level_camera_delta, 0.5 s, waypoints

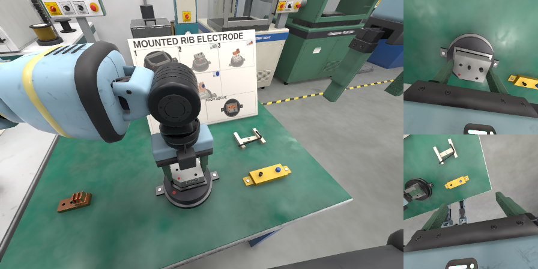R 268 129 225, 0 100 0, 99 0 15, 110. L -37 327 193, 1 100 -1, 96 -1 28, 72. Base. Head -8 46. Camera 395, 0 72 69, 100 0 0

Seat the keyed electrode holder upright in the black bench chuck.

R500500500 L500511500500500500490 B500500500
